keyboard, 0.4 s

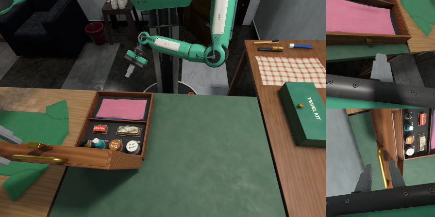R -336 317 125, -1 100 0, 11 0 99, 33. L -235 675 679, -53 58 -62, -84 -30 45, 0. Base. Camera 767, -5 83 56, 100 6 0

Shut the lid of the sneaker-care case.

R> d2 f34 s2 x3
